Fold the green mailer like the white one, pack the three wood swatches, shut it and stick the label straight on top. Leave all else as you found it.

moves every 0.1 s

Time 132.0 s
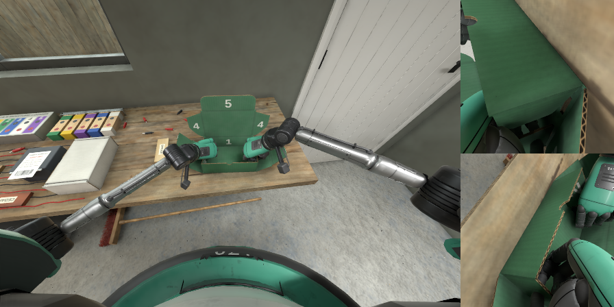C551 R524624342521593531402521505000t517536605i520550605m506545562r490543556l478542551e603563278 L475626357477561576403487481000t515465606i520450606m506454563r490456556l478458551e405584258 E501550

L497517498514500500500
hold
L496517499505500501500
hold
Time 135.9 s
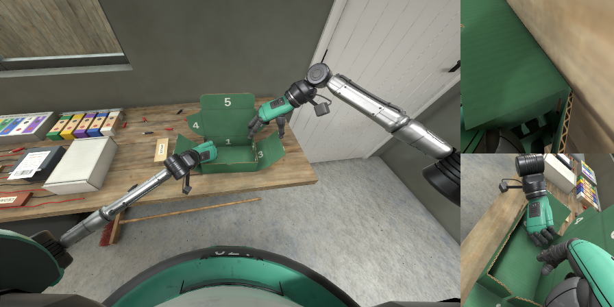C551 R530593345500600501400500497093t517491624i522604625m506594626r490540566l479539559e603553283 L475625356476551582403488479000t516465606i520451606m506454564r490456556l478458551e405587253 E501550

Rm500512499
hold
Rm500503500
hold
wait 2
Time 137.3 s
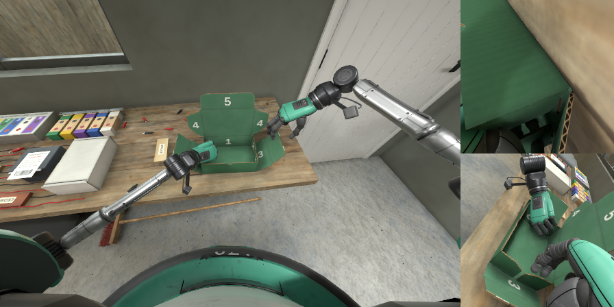C551 R546594345493600501400493497050t515516624i524579625m506583625r490540566l479539559e610553275 L475625356476551582403489479000t516465606i520451606m506454564r490456556l478458551e405587252 E501550

R527502501500500502500t500502500i500495500m500489500
R526502502500500503500t500502500i500496500m500495500
R526503502500500503500t500498500i500499500m501500500
R526503502499500503500t500508499i500495499m500498499r500500499
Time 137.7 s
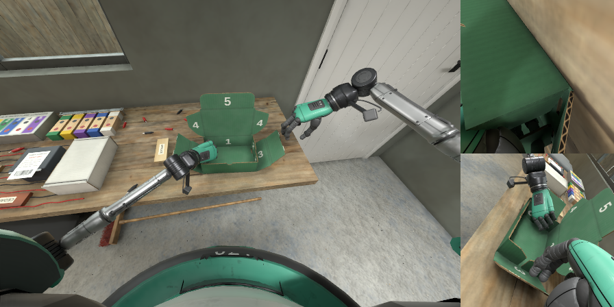C551 R557594346489599501401489498042t515518624i524574625m506576625r490540566l479539559e613552271 L475625356476551583403489479000t516465607i520451606m506454564r490456556l478458551e406587252 E501550

R524507501499500503500t500501500i500499500m500498500r499500500
R520512501500499504500t500506499i500497499m500496499e503499495
R513519502500500504500t500499500i500502500m500499500
R506524502500500504500t500499500
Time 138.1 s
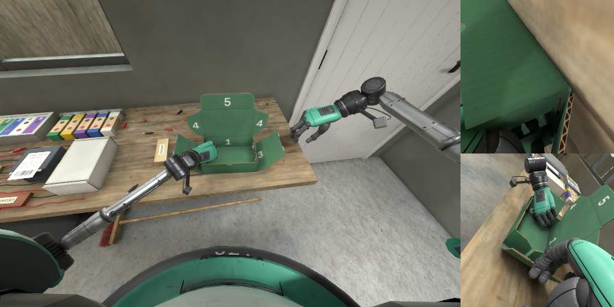C551 R564600346483599500401483497035t515522624i524572625m506573625r489540566l479539559e614553269 L475625356476551583403489479000t516465607i520451606m506454564r490456556l478458551e406587252 E501550

R499528501499500503500r501500500
R497526501500500503500 L497511501508501500500
R494521501
R494514501
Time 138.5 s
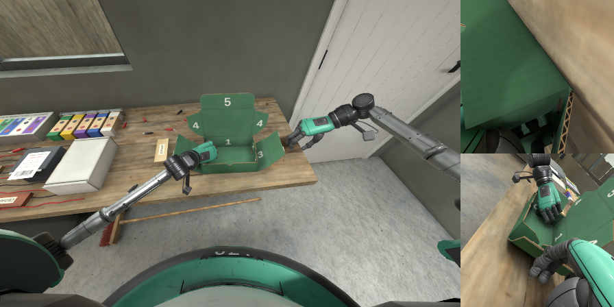C551 R563609346479598500402479497037t515521624i524573625m506573625r490540566l479539559e613557269 L475625356476551583403489479000t516465607i520451606m506454564r490456556l478458551e406587252 E501550

R495507501
hold
hold
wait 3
R499499501
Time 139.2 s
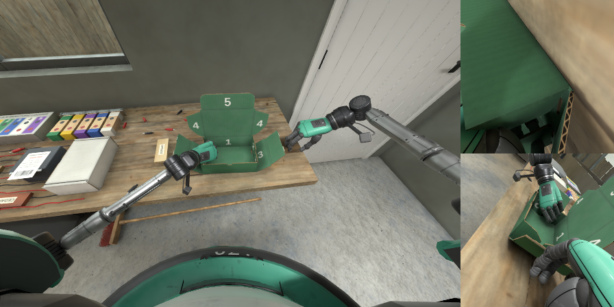C551 R562611346479598500402479497037t515521624i524573625m506573625r491540566l479539559e612558269 L475625356476551583403489479000t516465607i520451606m506454564r490456556l478458551e406587252 E501550

hold
hold
hold
R489499502
R478498502
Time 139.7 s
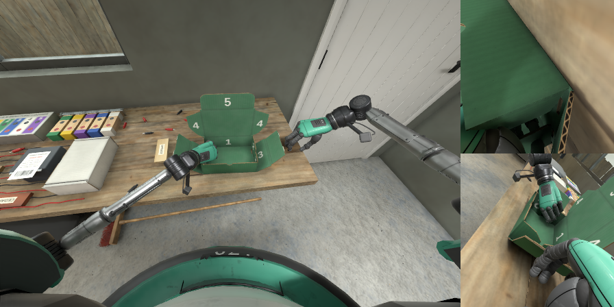C551 R561610346479598500402479497037t515521624i524573625m506573625r491540566l479539559e612558269 L475625356476551583403489479000t516465607i520451606m506454564r490456556l478458551e405587252 E501550

R468495501
R465491501
R462489500499500502500e495501508
R460489500499500505500e493503508
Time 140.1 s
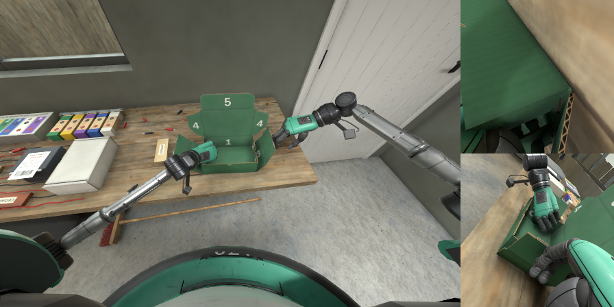C551 R549608346479598500402479497037t515521624i524573625m506573625r491540566l479539559e610559272 L475625356476551583403489479000t516465607i520451606m506454564r490456556l478458551e406587252 E501550

R461494500500500509500e491508506
R462498501500500512500e489512504
R465505501500500513500 L497510502506500500500
R468509501500500511500 L497509502504500500500
